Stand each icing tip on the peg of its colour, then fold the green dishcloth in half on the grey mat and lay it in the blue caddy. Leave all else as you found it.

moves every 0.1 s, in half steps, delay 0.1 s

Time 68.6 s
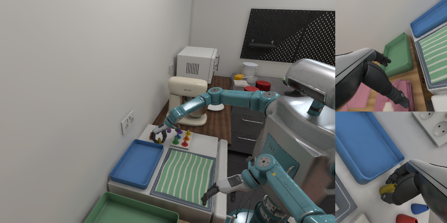C532 R491690467500600500400500497024t515525625i522563626m504564625e579624500 L551658348483599498598517511096t515512623i521394624m504394625e594604279

Rm500495500
Rt500504499i499498499m500500499
Rt500509498i499495499m500500499
Rt501513498i499493499m501499499
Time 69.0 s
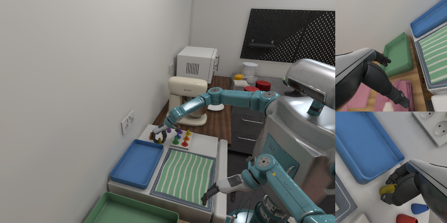C532 R491690467500600500400500497023t515525624i521563625m504563625e579624500 L551658348483599498598517511096t515512623i521394624m504394625e593604279

R500492500t501511498i500494499
R500476500i500493498m500497499
R500450500t501510498m500496499
R501428502500498500500
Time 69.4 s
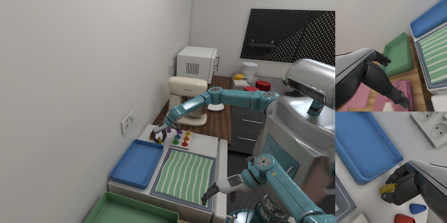C532 R491685467500600500400500497022t515526624i521562626m504563625e580622501 L551658348483599498598517511096t515512623i521394624m504394625e593604279

R519422510500496500500
R552430523498492501500
R582452537500490500500
R599476546500490500500
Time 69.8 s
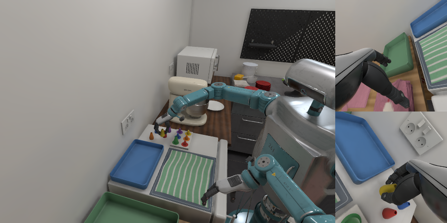C532 R501671472499600500400499492022t515526624i521562625m504563626e589616510 L551658348483599498598517511096t515512623i521394624m504394625e594604279

R608496549499490498500
R610502548499490498500
R605502546499490498500
R597502543499492498500
